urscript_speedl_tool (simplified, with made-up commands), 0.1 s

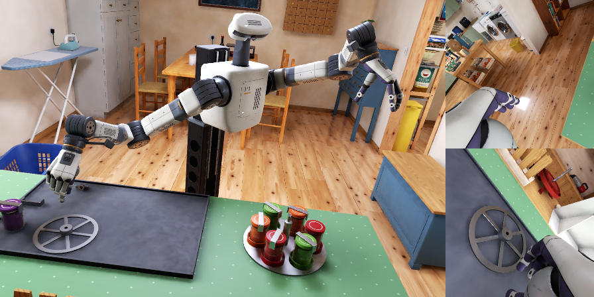R -443 607 886, -22 98 0, 3 0 -100, 18, tips 15 23 124, 15 70 125, 6 44 74, -10 40 66, -22 39 60. L 522 270 1040, 0 100 0, -75 0 66, 96, tips 15 12 123, 21 -106 124, 4 -106 125, -13 -107 122, -28 -104 102. Base. Camera 684, 4 42 91, 100 -9 0

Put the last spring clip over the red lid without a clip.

right: speedl(in_tool([-0.221, -0.049, 0.068, 0.07, -0.12, 0.20]), a=5)
right: rq_move(205)
right: set_thumb([0.000, 0.000, 0.000])
right: set_index([0.000, 0.000, 0.000])
right: set_middle([0.000, 0.000, 0.000])
right: set_ring([0.000, 0.000, 0.000])
right: set_little([0.000, 0.000, 0.000])
left: speedl(in_tool([0.000, 0.000, 0.000, 0.00, 0.00, 0.00]), a=5)
left: rq_move(0)
left: set_thumb([0.000, 0.000, 0.000])
left: set_index([0.000, 0.000, 0.000])
left: set_middle([0.000, 0.000, 0.000])
left: set_ring([0.000, 0.000, 0.000])
left: set_little([0.000, 0.000, 0.000])
set_base([0.000, 0.000, 0.00])
